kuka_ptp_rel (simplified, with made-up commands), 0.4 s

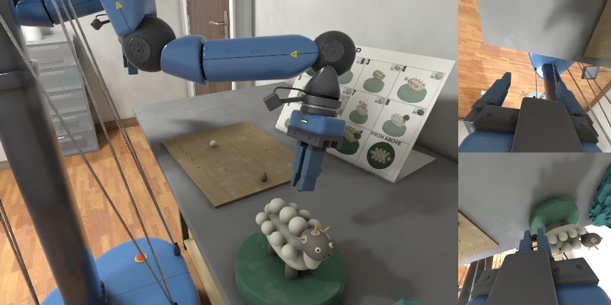R joints 34 11 83 -19 -102 -35, 367 -491 120, -30 -18 -94, 1 -98 19, 14. L joints 0 -40 142 0 -106 0, 177 216 201, -7 0 -100, 0 -100 0, 94. Torso joints 831. Base. Camera 59 -916 454, 32 82 -47, 92 -38 -4

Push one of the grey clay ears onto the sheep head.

R: PTP_REL {A1 4.11, A2 14.09, A3 -21.29, A4 -11.76, A5 -0.85, A6 2.42}
R: GRIP(0.0)
L: PTP_REL {A1 0.09, A2 -0.04, A3 0.01, A4 0.00, A5 0.04, A6 -0.09}
